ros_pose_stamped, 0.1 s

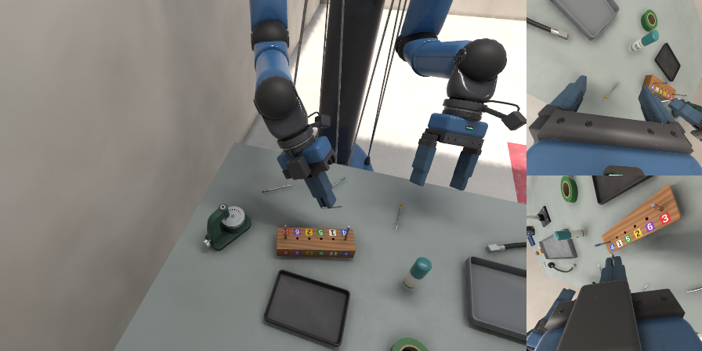R 575 132 94, 23 57 -79, 6 -82 -57, 3. L 462 320 115, 61 3 -79, 51 -77 37, 94. Camera 946 198 610, -56 -31 -76, -42 91 -6
right_pose: {position: {x: 0.5747, y: 0.1316, z: 0.0941}, orientation: {x: -0.945, y: 0.008, z: -0.120, w: 0.303}}
right_gripper: {position: 0.0033}
left_pose: {position: {x: 0.4625, y: 0.3196, z: 0.1146}, orientation: {x: 0.890, y: 0.322, z: 0.310, w: 0.095}}
left_gripper: {position: 0.0940}

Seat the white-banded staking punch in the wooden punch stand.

right_pose: {position: {x: 0.5858, y: 0.1386, z: 0.1021}, orientation: {x: -0.926, y: -0.099, z: -0.231, w: 0.283}}
right_gripper: {position: 0.0000}
left_pose: {position: {x: 0.4625, y: 0.3198, z: 0.1144}, orientation: {x: 0.890, y: 0.322, z: 0.310, w: 0.095}}
